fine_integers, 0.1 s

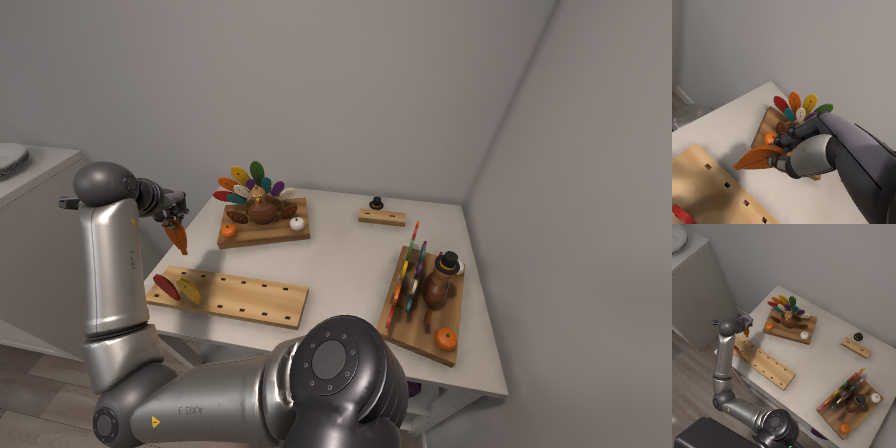R 496 -398 1057, 14 1 -99, 11 -99 0, 1, tips 12 32 105, 21 44 106, 6 46 105, -8 35 48. Base. Head -78 45. Camera 68 -81 1455, 15 -69 -71, -98 -21 0
49595,-39772,105736,-31236,-1766,-2240,79,1190,3183,10455,2092,4397,10600,562,4648,10494,-832,3540,4779,0,0,0,-13572,7849

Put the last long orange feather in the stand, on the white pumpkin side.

45611,-44753,108121,-30966,-2305,-3665,0,1433,4850,9813,1773,3463,10222,487,4043,10221,-829,3534,4777,-9,-7,-1,-13565,7850
